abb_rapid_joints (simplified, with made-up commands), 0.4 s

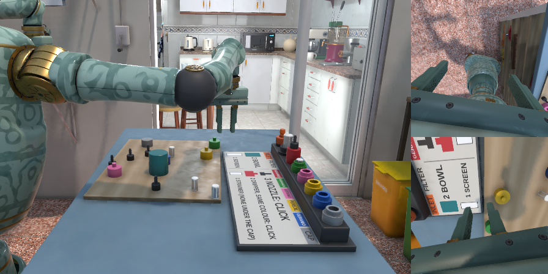R joints 54 84 -34 93 -137 124 116, 425 -544 106, 1 0 -100, -47 88 0, 28. L joints 128 35 -95 108 153 -115 111, 440 130 231, 0 0 -100, 0 -100 0, 110. Torso joints 265. Base. Camera -536 -800 384, 91 30 -30, 32 -95 1
T_ROB_R: MoveAbsJ [54.2,84.0,-33.6,93.5,-136.8,124.0,115.6], v10, fine, tool0;
T_ROB_R: g_MoveTo 27.6;
T_ROB_L: MoveAbsJ [128.2,34.8,-94.5,107.6,153.1,-115.3,111.1], v10, fine, tool0;
T_ROB_L: g_MoveTo 110.0;
Set_torso [265.2];
Set_base [0.0,0.0,0.0];

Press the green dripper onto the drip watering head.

T_ROB_R: MoveAbsJ [71.1,68.3,-47.4,85.4,-148.2,129.9,104.8], v300, fine, tool0;
T_ROB_L: MoveAbsJ [128.1,34.8,-94.5,107.6,153.0,-115.2,111.1], v10, fine, tool0;
